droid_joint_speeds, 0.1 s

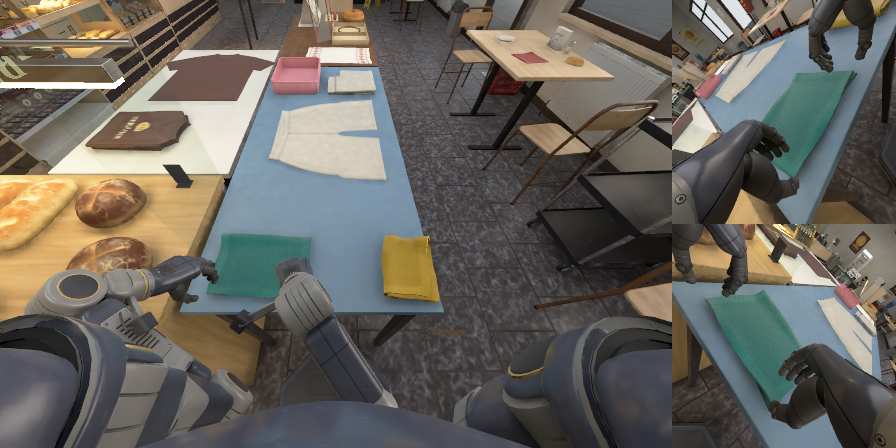R joints 59 -27 -112 112 -39 -83 14, 297 108 70, 0 1 -100, 91 41 0, 39, tips 15 21 124, 21 74 125, 4 75 125, -12 75 122, -27 77 110. L joints 85 4 -30 123 44 -115 -63, 298 331 70, 0 0 -100, -86 51 0, 39, tips 15 -20 124, 21 -74 125, 4 -74 125, -12 -75 122, -28 -77 110. Torso joints 603. Base. Head 0 54. Camera 104 1 615, 58 0 -81, 0 -100 0

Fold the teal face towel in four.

[0.13, -0.05, -0.02, 0.04, 0.09, -0.02, -0.22, 0.59, 0.000, 0.000, 0.000, 0.000, 0.000, 0.000, 0.000, 0.000, 0.000, 0.000, 0.000, 0.000, 0.000, 0.000, 0.000, 0.01, 0.23, -0.12, -0.19, 0.28, -0.06, -0.21, 0.59, 0.000, 0.000, 0.000, 0.000, 0.000, 0.000, 0.000, 0.000, 0.000, 0.000, 0.000, 0.000, 0.000, 0.000, 0.000, -0.001, 0.000, 0.000, 0.00, 0.00, 0.00]
